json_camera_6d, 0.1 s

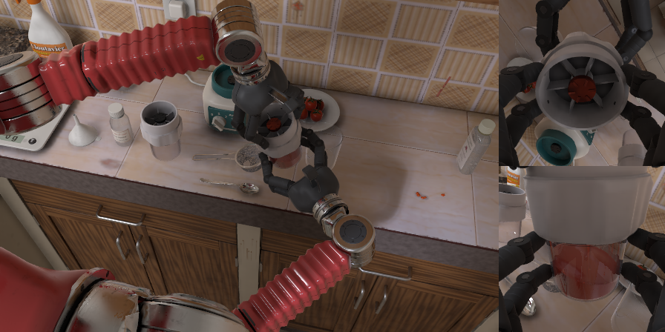R 68 -29 950, -46 -66 59, 84 -55 4, 72, tips 18 -40 146, 18 49 147, -18 46 147, -18 -37 146. L 44 -79 883, 26 47 84, -72 67 -15, 64, tips 19 40 146, 18 -40 146, -18 -40 146, -18 40 146. Camera 1746, 0 -61 -79
{"right": {"position": [0.068, -0.029, 0.950], "rotation": [-0.291, -0.511, -0.809, 0.836, -0.547, 0.044], "gripper": 0.072, "thumb": [0.018, -0.040, 0.146], "index": [0.018, 0.049, 0.147], "middle": [-0.018, 0.046, 0.147], "ring": [-0.018, -0.037, 0.146]}, "left": {"position": [0.044, -0.079, 0.883], "rotation": [0.637, 0.572, -0.518, -0.725, 0.673, -0.149], "gripper": 0.064, "thumb": [0.019, 0.040, 0.146], "index": [0.018, -0.040, 0.146], "middle": [-0.018, -0.040, 0.146], "ring": [-0.018, 0.040, 0.146]}}

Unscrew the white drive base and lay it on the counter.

{"right": {"position": [0.066, -0.031, 0.952], "rotation": [-0.291, -0.510, -0.809, 0.836, -0.547, 0.044], "gripper": 0.073, "thumb": [0.018, -0.041, 0.146], "index": [0.018, 0.047, 0.147], "middle": [-0.018, 0.045, 0.147], "ring": [-0.018, -0.041, 0.146]}, "left": {"position": [0.044, -0.080, 0.882], "rotation": [0.637, 0.571, -0.518, -0.725, 0.673, -0.148], "gripper": 0.050, "thumb": [0.018, 0.001, 0.133], "index": [0.018, 0.014, 0.123], "middle": [-0.018, 0.014, 0.123], "ring": [-0.018, -0.014, 0.123]}}
